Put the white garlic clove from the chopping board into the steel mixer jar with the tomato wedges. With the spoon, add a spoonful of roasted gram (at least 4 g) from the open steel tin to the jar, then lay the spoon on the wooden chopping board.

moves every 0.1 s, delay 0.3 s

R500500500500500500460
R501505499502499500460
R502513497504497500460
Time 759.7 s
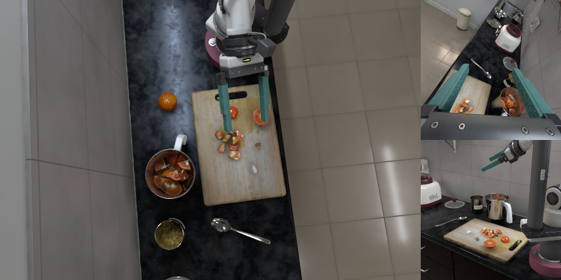C581 R523678285512547413410467470080

R503524496507495499469
R505535494510493498500
R507544493512492497500
R508551492513490496500
R509555492513490494500
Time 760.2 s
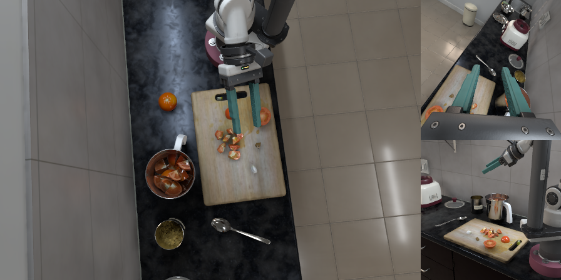C581 R524685284516554417412471464038

R509555492511491493500
R509554491509492492500
R508554490507492492500
R508554490504493493500
R507553490502495494500
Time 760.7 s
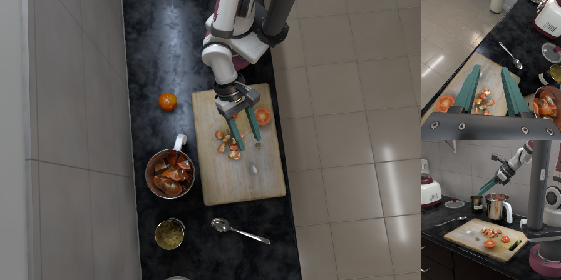C581 R528712280535567435417489445038

R506549490500496496500
R505544491499497498500
R504534493498498500500
R504524495
R502513497
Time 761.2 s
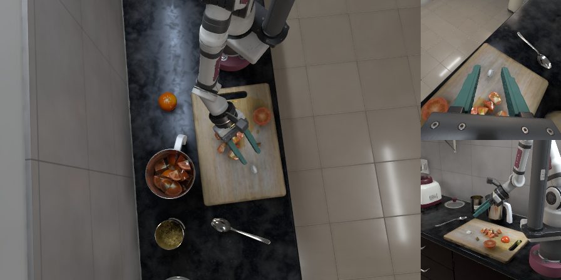C581 R532739274549565442423501436038

R501505499
hold
hold
R500501499
R503508496
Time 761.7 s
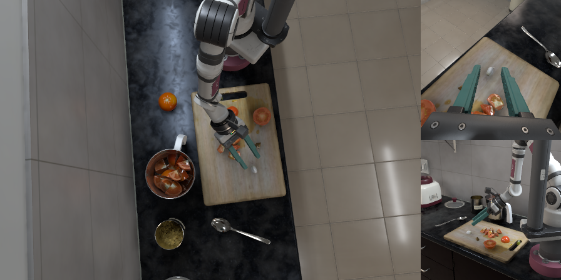C581 R533748272549565442424500435038

R507516492
R509523489
R509526487
R508524490
R505518495499500500500
R502509498
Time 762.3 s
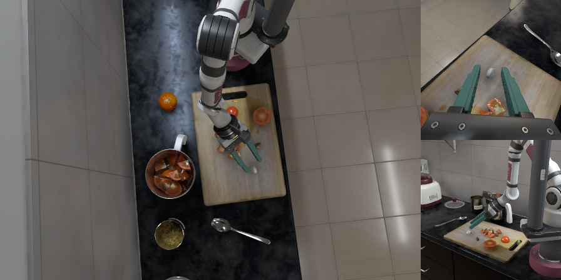C581 R536754269550565442424500435038

R500503499500500500500
hold
hold
R500499500500500500497
R500500500500500500497
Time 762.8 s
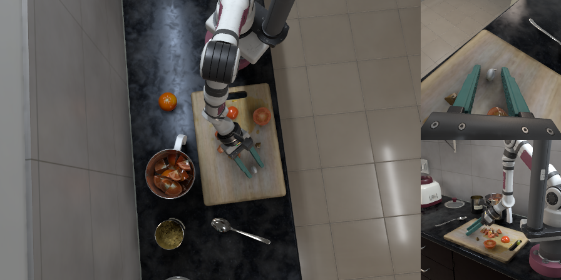C581 R538762266550564442424500435038

hold
R500500500500500500497
hold
R500500500500500500497
hold
R500500500500500500497
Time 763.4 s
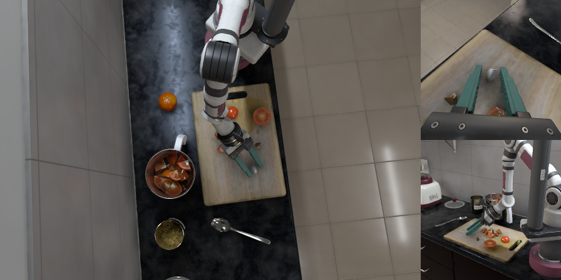C581 R538762266550564442424500435032

hold
R500500500500500500497
hold
R500500500500500500497
hold
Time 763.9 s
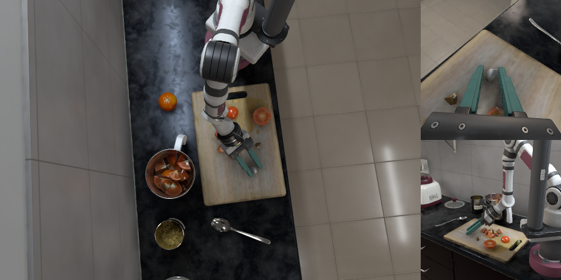C581 R538762266550564442424500435026

R500500500500500500497
hold
R500500500500500500497
hold
R500500500500500500497
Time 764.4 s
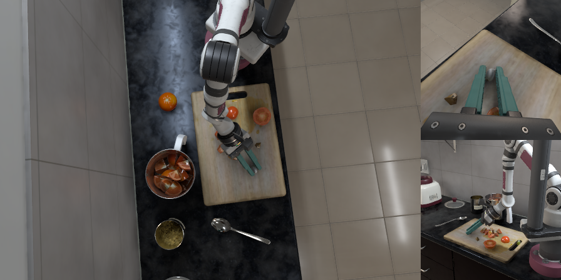C581 R538762266550564442424500435017

hold
R500500500500500500497
R500500500500500500497
R500500500500500500497
R500500500500500500497
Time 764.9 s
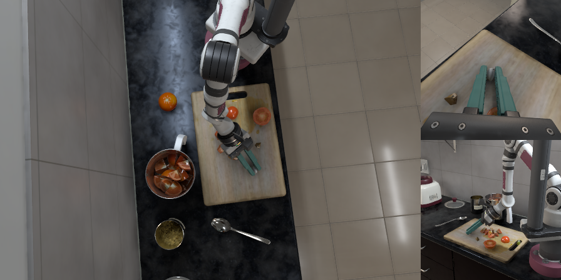C581 R538762266550564442424500435014

R500500500500500500497
R500500500500500500497
R500500500500500500497
R500500500500500500497
R500500500500500500497
R500498500500500500497
R500491500500500500497
R499483500500500500497
R495472500500502500497
R489464499500505500497
R478459498500510500497
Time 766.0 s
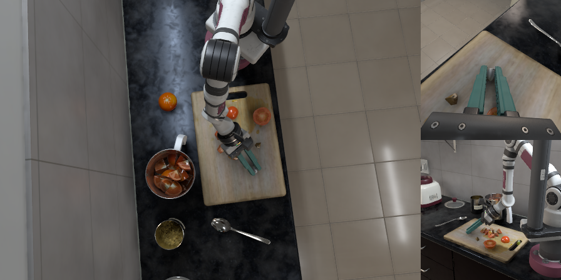C581 R538760266550564442424500435013

R468459497500515500497
R462460497500518500497
R459462497500519500497
R455465497500521500497
R451469497500522500497
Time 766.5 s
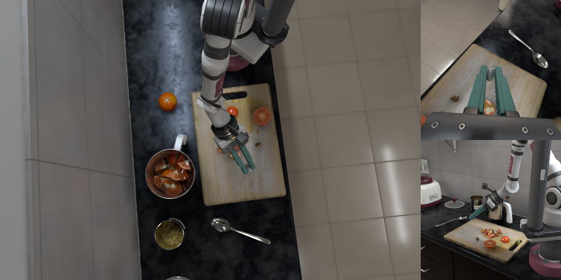C581 R529742266541565436416500446013

R448474497500524500497
R445479497500526500497
R443488498500527501497
R442496499500526501497
R449506499500523501500
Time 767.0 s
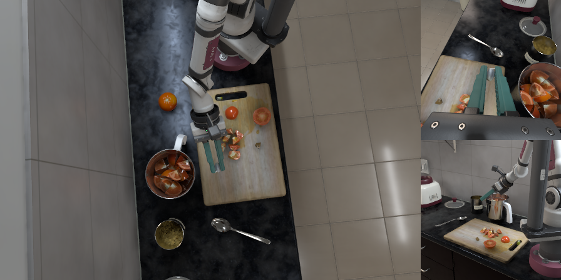C581 R505725265515565425402500480013

R459514498500519501500
R475521496500512501500
R488525495
R496523495
R499518497
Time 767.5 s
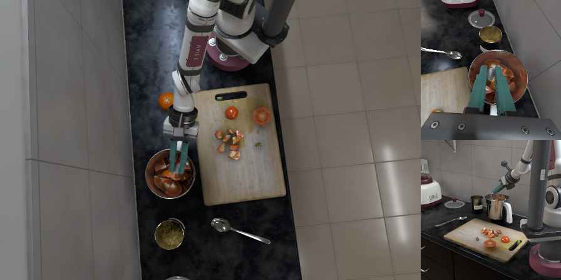C581 R479724264484564425402500521013

R500510498500500500497
R500504499500500500497
R500501500500500500497
R500500500500500500497
R500500500500500500497
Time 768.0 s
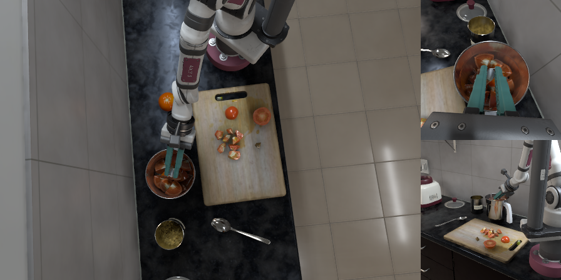C581 R476734262480564426403500525013

R500500500500500500497
R500500500500500500497
R500500500500500500497
R500500500500500500497
R500500500500500500515
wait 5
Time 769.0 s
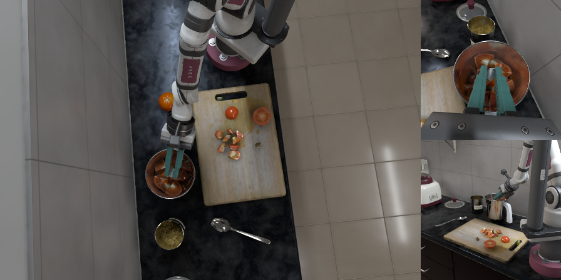C581 R476734262480564426403500526017

R500498500
R500490501
R501481501500499501500
R503471496499495504500
R506466488498490508500
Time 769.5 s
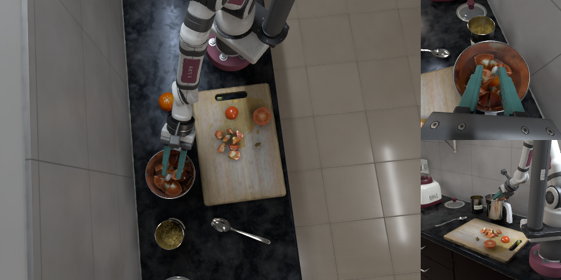C581 R476734262480564426403500526028

R509471477497483514500
R511479469496477519500
R513483465496475521500
R514485466495475521500
R515486467495475521500
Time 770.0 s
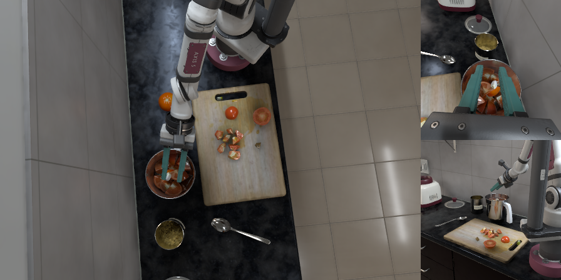C581 R479720257484560422401489512028

R516487468495475521500
R517488469494475521500
R518489471493475521500
R519492474493475521500
R520494476493475521500
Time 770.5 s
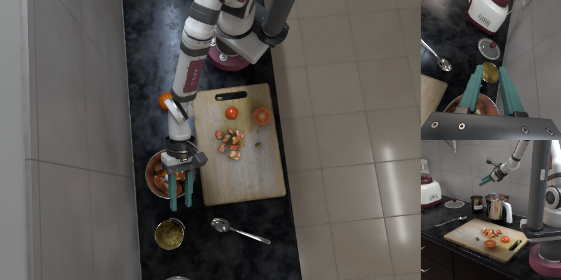C581 R486713240499551414417452472028

R521496479493475521500
R521497481493476521500
R521499483492476521500
R522501484492476521500
R522503486491476521500
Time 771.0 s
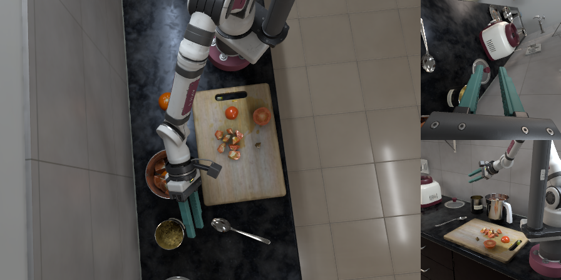C581 R496708226520545413459423451028

R522505489491476521500
R521507491491476520500
R519508492491476520500
R518511494491476520500
R518513496491476520500
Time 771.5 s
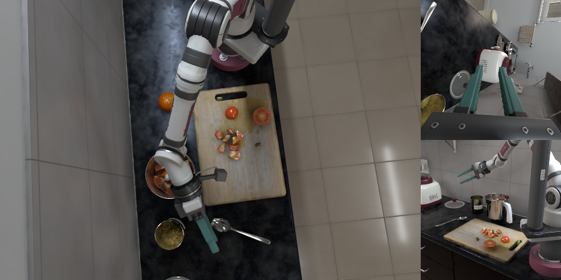C581 R507709218539544419513411457028

R517515498490476520500
R516516499490476519500
R514518500491475519500
R512520501491475519500
R511522502490476519500
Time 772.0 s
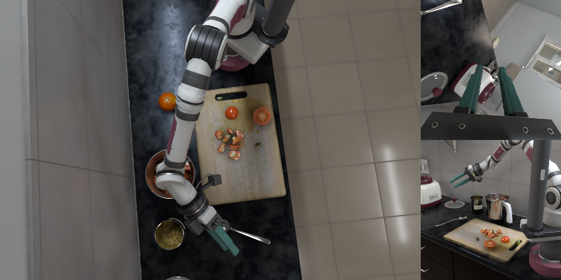C581 R517715215555550433558420488028

R509523503490475518500
R507525505491475518500
R504526506491475518500
R502528506492474518500
R500529506492474518500
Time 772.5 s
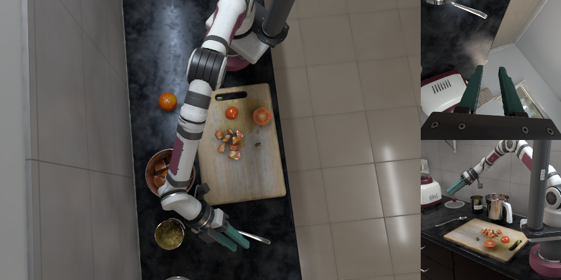C581 R523726216563560450578446532028

R499530507492474517500
R497530507492474517500
R496529506493475517500
R495527506494477516500
R495521505495482512500
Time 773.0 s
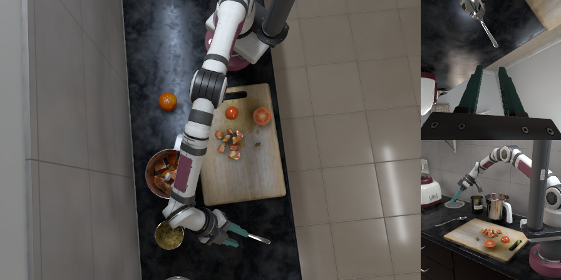C581 R524741219560574470564478573028

R497515503496488508500
R499508501498494504500
hold
hold
hold
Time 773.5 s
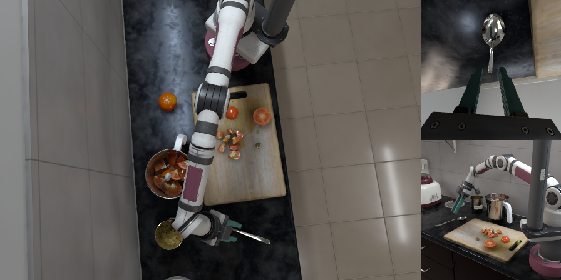C581 R522753222550585482536499593028

hold
R503507499
R507516497
R508522497
R507524497
R506521497
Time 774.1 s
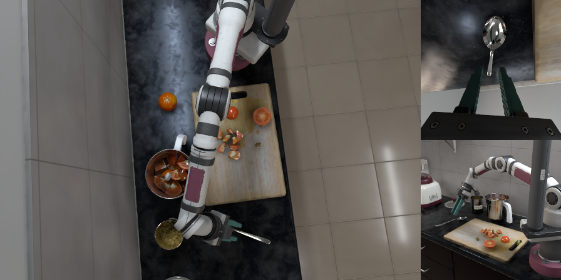C581 R523756222549585482534500594028

R505516498
R502509499
hold
hold
hold
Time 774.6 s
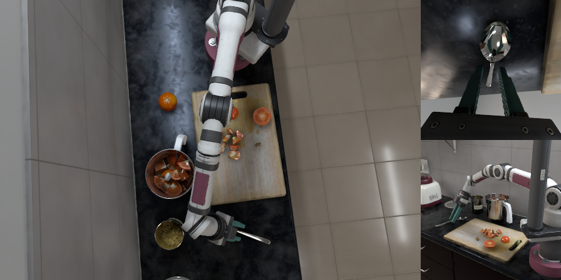C581 R526766220549585483534500594028

R500500500500500501472
hold
R500500500500500500500
hold
hold
hold
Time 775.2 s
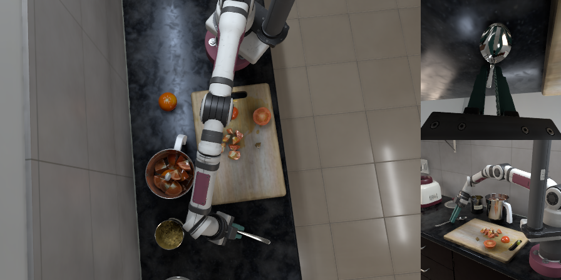C581 R526766220548586482534500594007

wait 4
R501495500
R502486500
R502475503500499500500
R500468508500495500500
R500470522501487500500
R503481541501477500500
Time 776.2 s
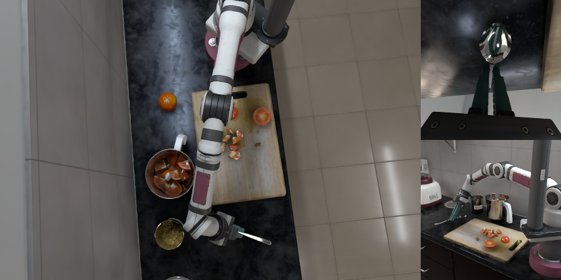C581 R526763220548586482534500594006

R505491553501471500500
R504495557501468500500
R503499550501471500500
R502506537501479500500
R501514522501487500500
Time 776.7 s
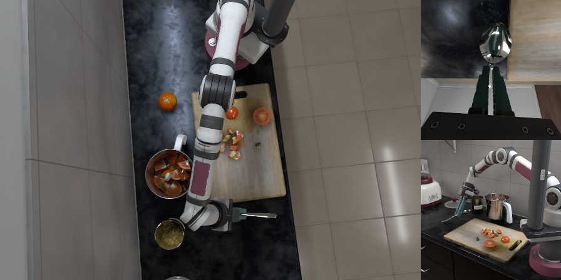C581 R528752238551586498502501600006

R501519510
R501520502501498500500
R500519500
R499513500
R499506500
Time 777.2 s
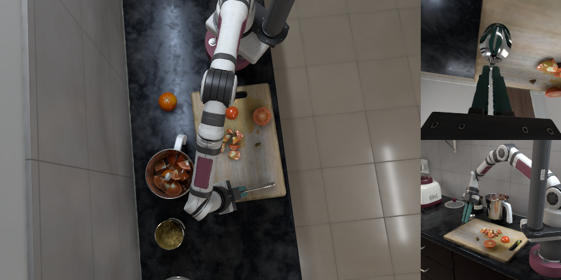C581 R528757251550586513475500597006

hold
hold
hold
R500500500500500500522
hold
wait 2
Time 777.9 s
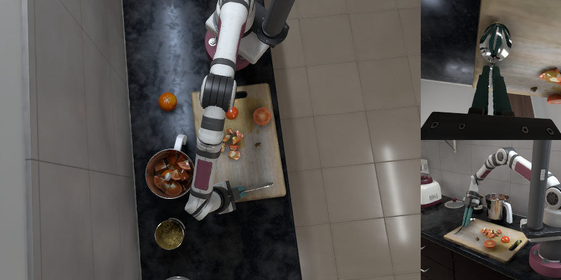C581 R528762251550586513475500597006

hold
hold
hold
hold
R501498500499500503500
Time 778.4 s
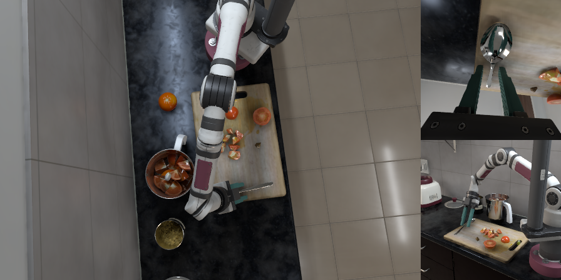C581 R528762251550586513475500597028

R502495500497500508500
R503494501496500516500
R504495502495500523500
R504495501494500526500
R504496501493500526500
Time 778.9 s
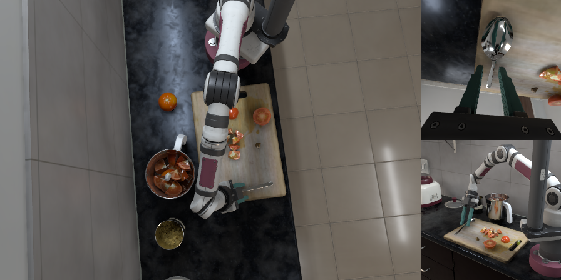C581 R529761251543590511475500597028

R504498501493500526500
R504499502494500525500
R504499502494500525500
R504499501493500526500
R505500501493500527500
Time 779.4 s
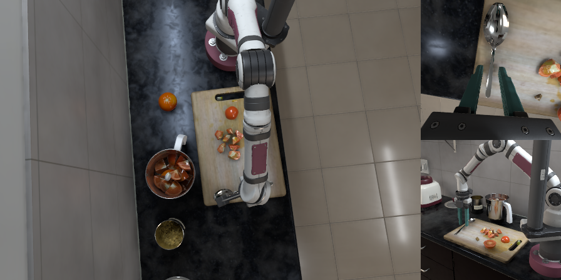C581 R531759252499600500475500597028

R505500501493500528500
R504499501492500529500
R504499501492500529500
R504500501492500529500
R504501501492500529500
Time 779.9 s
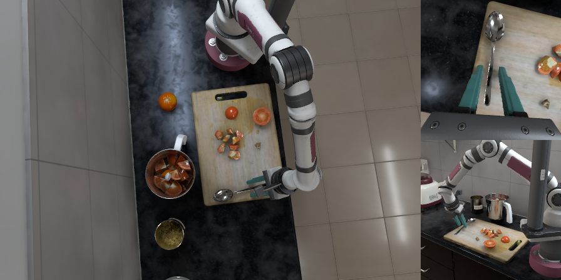C581 R534759253453587488475499597028

R504501501492500529500
R505501501493500528500
R504504501494500522500
R502508501497500512500
R500509501499500505500
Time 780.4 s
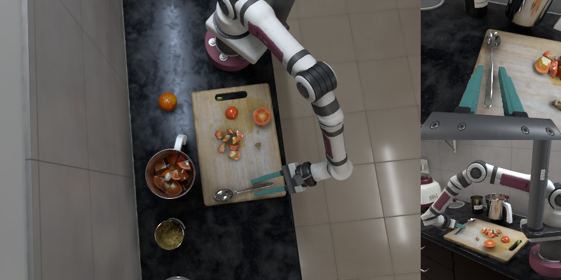C581 R536759253416550479475500597028

hold
hold
hold
R500500500500499500472
hold
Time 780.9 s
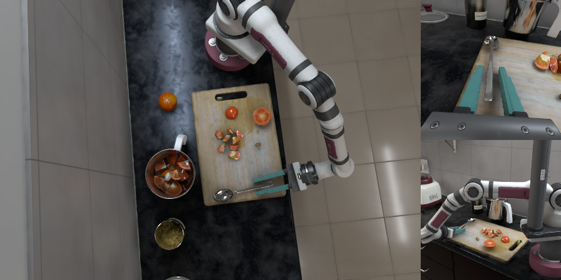C581 R537762254409534477476500597028

R500500500500500500500
hold
hold
hold
hold
hold
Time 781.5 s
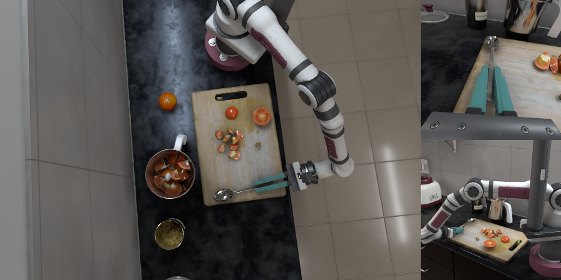C581 R537762254409534477475500597010

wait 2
R500496500
R500488499
R499477499500500499500
R497466498
R491460494501501496500
R483459487503501491500
R477460482504501487500
R475461481504501486500
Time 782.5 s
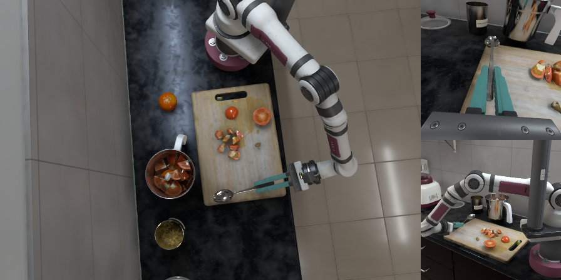C581 R536753253410535476475501597010

R474462480503501486500
R474464478503500485500
R473465477504500484500
R471467477504500483500
R470471476504500483500
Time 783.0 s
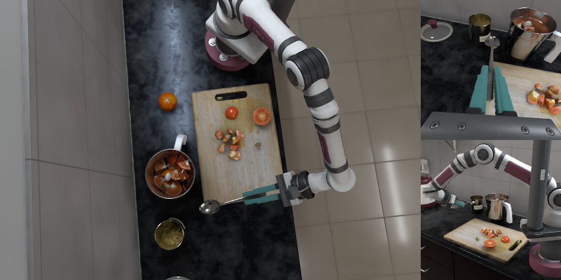C581 R525732245420556481476500597010

R469474474504501482500
R470483477504501483500
R472495482503500486500
R477503487502499490500
R483507492501499494500
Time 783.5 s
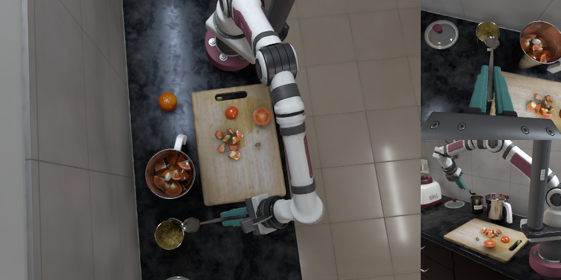C581 R510716232442580487478500597010

R489507497500500497500
R495504499500500499500
hold
hold
hold
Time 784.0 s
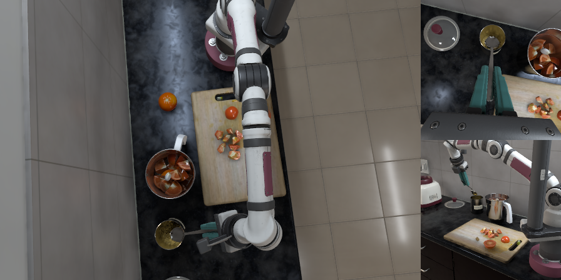C581 R499717227457590490477500597010

R498507500
R494515499500499499500
R491521499501498498500
R491523499
R491523499500499499500
R492520499
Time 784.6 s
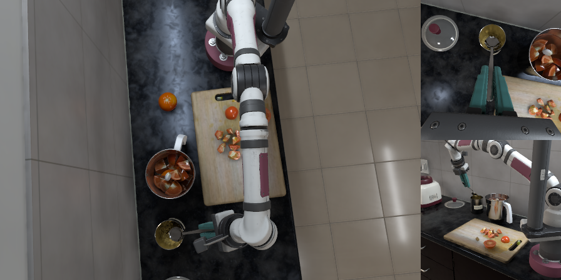C581 R497720226458590490477500597010

R493517498
R494514498
R493512498
R493510498
R493509498500500499500
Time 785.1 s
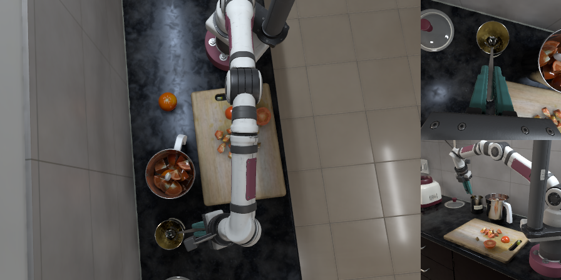C581 R493731226460591490475500597010

R494507498
R497504499
R499501500
hold
hold
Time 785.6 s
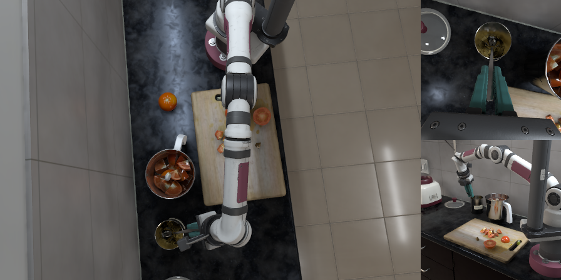C581 R490737225461591490475500597010

hold
hold
hold
R500500500500500500518
hold
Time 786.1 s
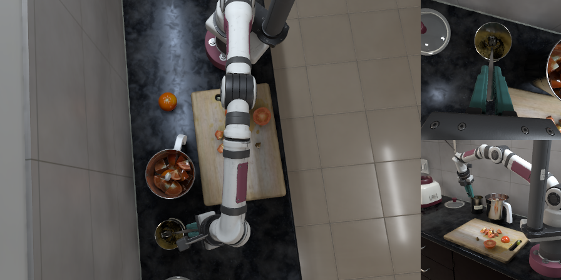C581 R489737225460591490475500597010

hold
hold
hold
hold
hold
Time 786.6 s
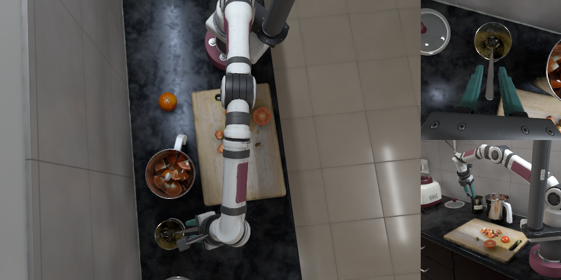C581 R489737225460591490475500597028

hold
R501500500500500503500
R503500501498500508500
R504500502497500512500
R505499502496500515500
R506499501496500515500
R506499501496499513500
R504500501497500509500
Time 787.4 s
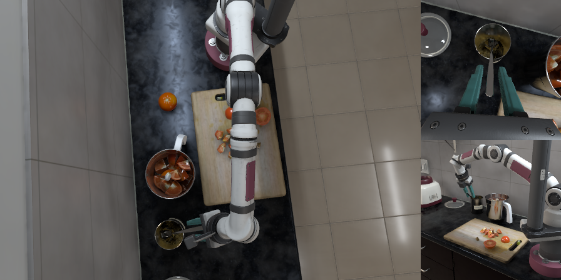C581 R490737225452587488475500597028

R501500501499500505500
R500500500
R500500500500500500500
hold
hold
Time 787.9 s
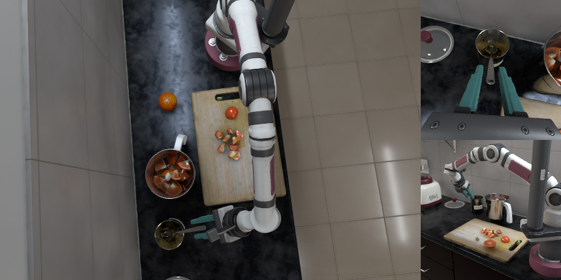C581 R492737226436575483475500597028

hold
hold
hold
hold
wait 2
R500500500500500500472
